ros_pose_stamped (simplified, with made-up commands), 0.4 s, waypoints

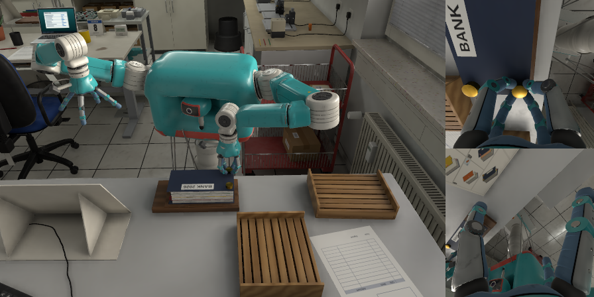R 357 -301 1064, -1 2 -100, -98 -19 0, 126, tips 0 -72 124, 96 0 109, 0 72 124, -96 0 109. L 320 154 844, 2 0 -100, -56 -83 -1, 19, tips 0 16 123, 16 0 123, 0 -17 123, -16 0 123. Base. Camera 1230 325 1583, -80 -17 -57, -19 98 -2
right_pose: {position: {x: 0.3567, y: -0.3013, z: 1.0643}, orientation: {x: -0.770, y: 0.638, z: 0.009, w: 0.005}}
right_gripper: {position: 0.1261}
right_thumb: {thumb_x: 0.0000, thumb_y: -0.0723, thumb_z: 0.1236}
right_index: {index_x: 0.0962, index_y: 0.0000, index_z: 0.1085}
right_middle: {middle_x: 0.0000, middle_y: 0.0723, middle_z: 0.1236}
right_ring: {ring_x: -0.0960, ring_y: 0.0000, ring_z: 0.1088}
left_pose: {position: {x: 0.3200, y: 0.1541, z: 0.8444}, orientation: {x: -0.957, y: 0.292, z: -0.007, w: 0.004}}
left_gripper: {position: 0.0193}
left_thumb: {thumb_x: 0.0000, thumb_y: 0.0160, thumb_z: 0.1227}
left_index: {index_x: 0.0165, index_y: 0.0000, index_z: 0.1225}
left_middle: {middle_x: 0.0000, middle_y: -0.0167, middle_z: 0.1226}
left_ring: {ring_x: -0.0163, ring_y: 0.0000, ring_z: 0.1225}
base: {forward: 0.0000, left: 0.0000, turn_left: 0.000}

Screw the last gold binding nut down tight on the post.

right_pose: {position: {x: 0.3568, y: -0.3016, z: 1.0628}, orientation: {x: -0.770, y: 0.638, z: 0.010, w: 0.003}}
right_thumb: {thumb_x: 0.0000, thumb_y: -0.0716, thumb_z: 0.1237}
right_ring: {ring_x: -0.0953, ring_y: 0.0000, ring_z: 0.1090}
left_pose: {position: {x: 0.3198, y: 0.1540, z: 0.8446}, orientation: {x: -0.729, y: 0.684, z: -0.003, w: 0.003}}
left_gripper: {position: 0.0041}
left_thumb: {thumb_x: 0.0000, thumb_y: 0.0041, thumb_z: 0.1160}
left_index: {index_x: -0.0013, index_y: 0.0000, index_z: 0.1130}
left_middle: {middle_x: 0.0000, middle_y: 0.0016, middle_z: 0.1129}
left_ring: {ring_x: 0.0003, ring_y: 0.0000, ring_z: 0.1132}
base: {forward: 0.0000, left: 0.0001, turn_left: 0.000}
